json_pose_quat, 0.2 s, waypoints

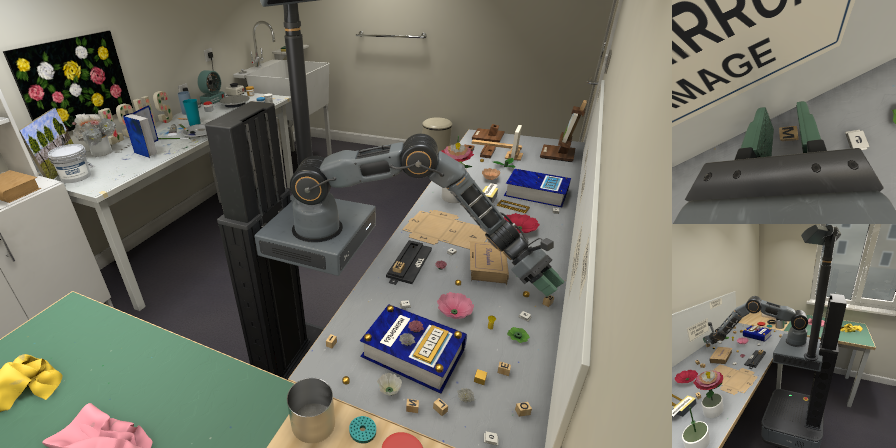R 742 70 865, 81 -32 -49, -36 -93 0, 32. Base. Camera 653 -1017 1677, -39 76 -53, 90 43 -5
{"arm": {"position": [0.742, 0.070, 0.865], "rotation": [0.094, 0.850, -0.159, 0.494], "gripper": 0.032}, "base": [0.000, 0.000, 0.000]}

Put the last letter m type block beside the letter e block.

{"arm": {"position": [0.746, 0.069, 0.859], "rotation": [0.093, 0.847, -0.160, 0.498]}}
